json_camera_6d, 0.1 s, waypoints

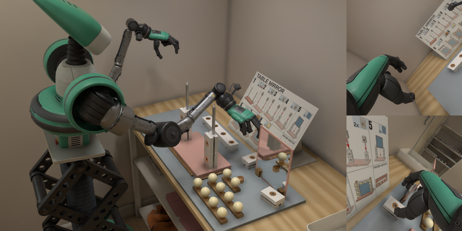R 322 74 1646, 32 88 36, 65 8 -76, 59, tips 15 9 124, 23 84 125, 7 84 125, -10 40 66, -22 39 60. L -24 -297 1916, 33 74 59, -94 33 11, 64, tips 15 -7 124, 24 -86 125, 6 -87 125, -10 -40 66, -22 -39 59. Base. Camera 1026, -2 -87 -49
{"right": {"position": [0.322, 0.074, 1.646], "rotation": [0.693, -0.475, 0.542, 0.646, 0.075, -0.760], "gripper": 0.059, "thumb": [0.015, 0.009, 0.124], "index": [0.023, 0.084, 0.125], "middle": [0.007, 0.084, 0.125], "ring": [-0.010, 0.040, 0.066], "little": [-0.022, 0.039, 0.060]}, "left": {"position": [-0.024, -0.297, 1.916], "rotation": [0.116, 0.590, -0.799, -0.936, 0.334, 0.111], "gripper": 0.064, "thumb": [0.015, -0.007, 0.124], "index": [0.024, -0.086, 0.125], "middle": [0.006, -0.087, 0.125], "ring": [-0.010, -0.040, 0.066], "little": [-0.022, -0.039, 0.059]}, "base": [0.000, 0.000, 0.000]}

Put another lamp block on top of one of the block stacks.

{"right": {"position": [0.327, 0.142, 1.656], "rotation": [0.834, -0.408, 0.371, 0.470, 0.172, -0.866], "gripper": 0.059, "thumb": [0.015, 0.009, 0.124], "index": [0.023, 0.084, 0.125], "middle": [0.007, 0.084, 0.125], "ring": [-0.010, 0.040, 0.065], "little": [-0.021, 0.039, 0.060]}, "left": {"position": [-0.024, -0.297, 1.916], "rotation": [0.113, 0.588, -0.801, -0.936, 0.334, 0.113], "gripper": 0.065, "thumb": [0.015, -0.007, 0.124], "index": [0.024, -0.086, 0.125], "middle": [0.006, -0.087, 0.125], "ring": [-0.010, -0.040, 0.065], "little": [-0.021, -0.039, 0.059]}, "base": [0.000, 0.000, 0.000]}
